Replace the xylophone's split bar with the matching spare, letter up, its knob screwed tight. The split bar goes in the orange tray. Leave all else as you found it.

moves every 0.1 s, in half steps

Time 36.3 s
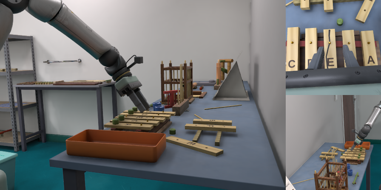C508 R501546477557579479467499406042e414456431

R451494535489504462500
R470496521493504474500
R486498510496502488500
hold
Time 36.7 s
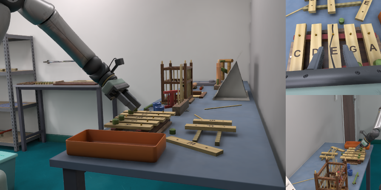C508 R495545482569567474465501406042e408454438

hold
hold
R506514496
R512526494498500500500
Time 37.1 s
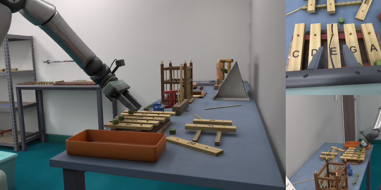C508 R496547481569568474465500406042e409454438

R514530494
R512528494
R510524496
R506520498
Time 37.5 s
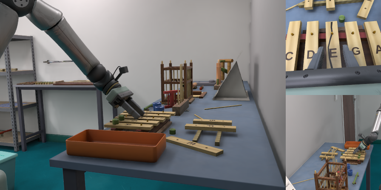C508 R498553480569567474465500406042e414457439

R504512498
hold
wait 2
R500500500500500500460
R500500500500500500460
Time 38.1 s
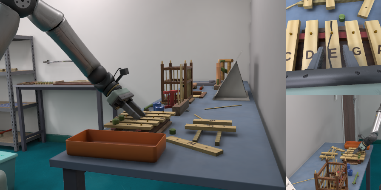C508 R499554480569567474465500406037e415458440

R500500500500500500463
hold
R500492500
R500480500
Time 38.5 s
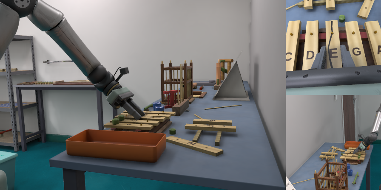C508 R499553480569567474465500406031e414457440

R500468500
R500460500
R496456486
R489456462
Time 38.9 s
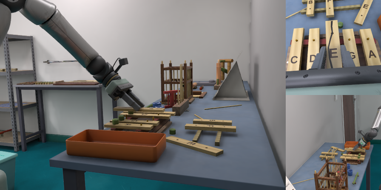C508 R498544478569567474465500406031e409454437

R481468438
R476486417500498500500
R474498405
R472502403
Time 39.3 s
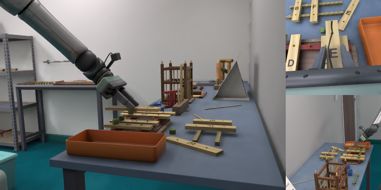C508 R493541459570567475466500406031e395448431

R472504405500498502500
R472502405
R474500403500498500500
R474502403
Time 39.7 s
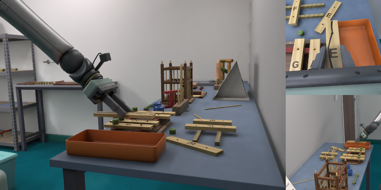C508 R487541437570567476468500405031e381445427

R474510411
R478524423500498500500
R485534448
R493536478
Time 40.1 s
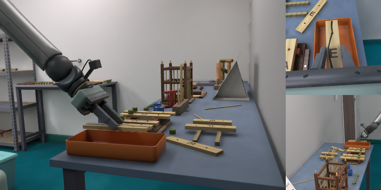C508 R483547423570567477469500405031e376445425

R500526496
R500512500
R500502500
hold
hold
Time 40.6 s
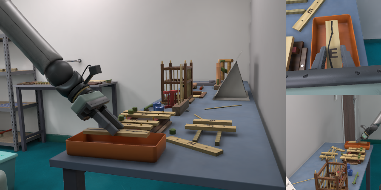C508 R483550423570568477469500405031e379445425

R502518500
R502536500
R502544500
R502540500e546508489
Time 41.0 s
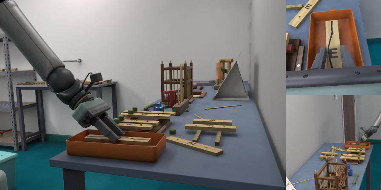C508 R483556423570567477469500405031e386446424

R502532500
R500522498
hold
hold
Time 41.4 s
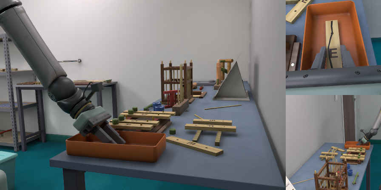C508 R483561423570567477469500405031e392447423

hold
R500502500500500500513
hold
hold
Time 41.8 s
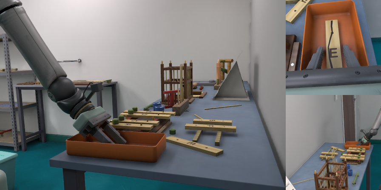C508 R483561423570567477469500405044e392447423

hold
R500488500
R500470500
R506448502500502500500
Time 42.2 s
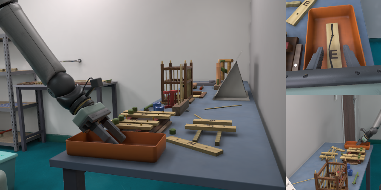C508 R483557423570567477468500405044e389446423

R516430502
R538438505500510498500
R568468510498524498500
R590496514498532498500
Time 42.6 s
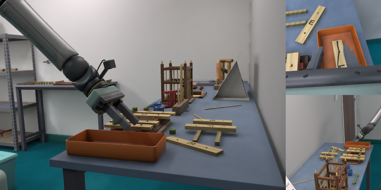C508 R495546424567567468457500410044e387446425

R596506514498532498500
R596506514498532496500
R596508514498532496500e612548507
R592508514498532496500e606556508
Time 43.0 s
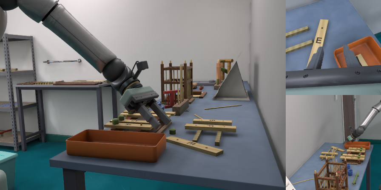C508 R516548428558565451436500423044e413455426

R588508512498530496500
R574504514498524496500
R554502509498516498500
R530502505498510498500
